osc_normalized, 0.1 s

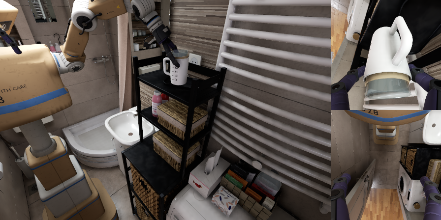R 285 11 1593, 0 0 -100, 0 100 0, 126, tips 0 -74 146, 0 74 147. L 531 560 1531, 50 35 -79, -57 82 0, 71, tips 0 46 146, 0 -41 147. Camera 965 76 1710, -60 58 -55, 68 73 3

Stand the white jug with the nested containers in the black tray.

[0.000, -0.003, 0.000, 0.000, 0.000, 0.000, -1.00, 0.000, 0.000, 0.000, 0.000, 0.000, 0.000, -0.042, 0.114, -0.009, -0.007, 0.002, 0.011, 0.11, 0.000, 0.000, 0.000, 0.000, 0.000, 0.000]
